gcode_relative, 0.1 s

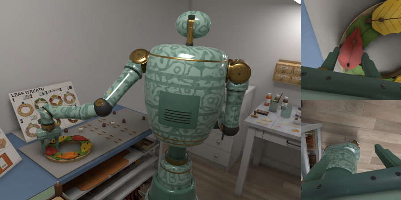R 362 -196 789, 0 0 -100, 0 -100 0, 110. L -210 639 845, -1 0 -100, 76 -65 -1, 54. Base. Camera -1131 -106 1530, 92 22 -33, 25 -97 6

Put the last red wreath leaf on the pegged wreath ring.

T2 G91 G1 X-0.9 Y0.1 Z0.5 A0.0 B0.0 C0.0 S64.8
